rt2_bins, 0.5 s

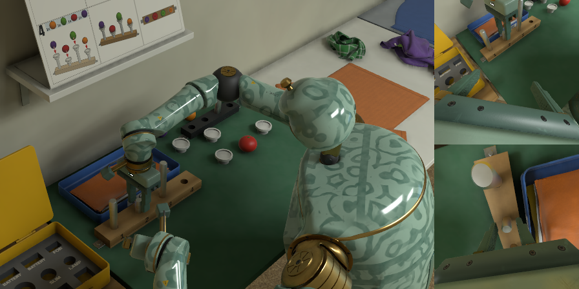R 575 -87 58, -1 0 -100, 88 -47 -1, 40. L 469 122 133, 34 -65 -68, -94 -22 -26, 110. Base. Camera 172 1054 1172, 15 -78 -60, -97 -24 7

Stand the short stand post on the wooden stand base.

0 128 128 156 128 128 128 163 128 128 128 128 128 128 0 128 128 128
